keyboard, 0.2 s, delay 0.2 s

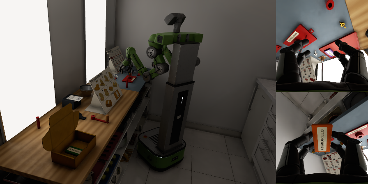R 264 676 2319, -22 93 29, -81 0 -59, 44, tips 18 -29 147, 18 31 146, -18 31 146, -18 -30 147. L -84 696 2101, -20 94 28, -81 0 -59, 70, tips 19 43 147, 18 -43 146, -18 -43 147, -18 43 146. Base. Camera 848, 3 40 92, 100 -8 0

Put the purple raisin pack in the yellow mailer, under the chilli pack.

R> d1 x15 L> a43 f4 w14 k2 q7 l3 x13 thumb 0 -8 -1 index 0 11 -1 middle 0 11 -1 ring 0 -11 -1
